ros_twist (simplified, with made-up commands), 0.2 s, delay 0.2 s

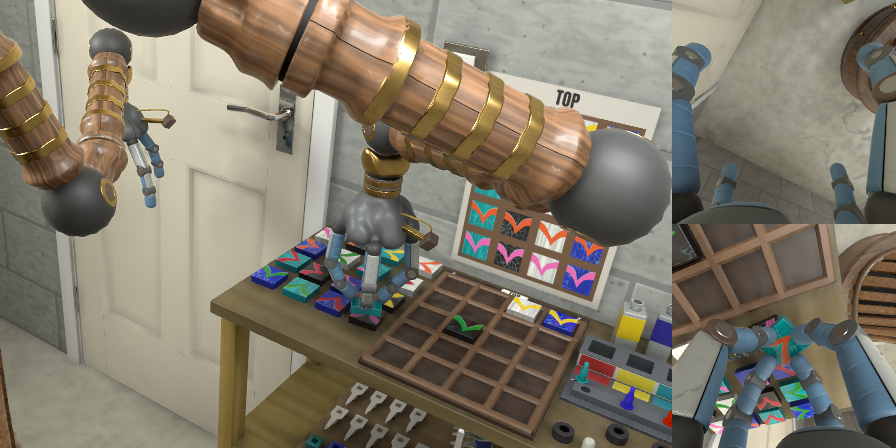R 538 -207 874, 0 0 -100, -55 84 0, 31, tips 0 -26 178, 27 0 179, 0 25 179, -27 0 179. L 519 434 854, 0 0 -100, 0 -100 0, 195, tips 0 110 179, 110 0 179, 0 -110 179, -110 0 179. Base. Camera -280 -710 1461, 73 52 -44, 61 -78 10

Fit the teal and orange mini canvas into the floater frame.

right_twist: {linear: {x: 0.042, y: -0.127, z: -0.066}, angular: {x: -0.03, y: -0.02, z: -0.68}}
right_gripper: {position: 0.016}
right_thumb: {thumb_x: 0.000, thumb_y: 0.000, thumb_z: 0.000}
right_index: {index_x: 0.000, index_y: 0.000, index_z: 0.000}
right_middle: {middle_x: 0.000, middle_y: 0.000, middle_z: 0.000}
right_ring: {ring_x: 0.000, ring_y: 0.000, ring_z: 0.000}
left_twist: {linear: {x: 0.000, y: -0.002, z: 0.001}, angular: {x: 0.00, y: 0.00, z: 0.00}}
left_gripper: {position: 0.195}
left_thumb: {thumb_x: 0.000, thumb_y: 0.000, thumb_z: 0.000}
left_index: {index_x: 0.000, index_y: 0.000, index_z: 0.000}
left_middle: {middle_x: 0.000, middle_y: 0.000, middle_z: 0.000}
left_ring: {ring_x: 0.000, ring_y: 0.000, ring_z: 0.000}
cmd_vel: {linear: {x: 0.000, y: 0.000}, angular: {z: 0.00}}
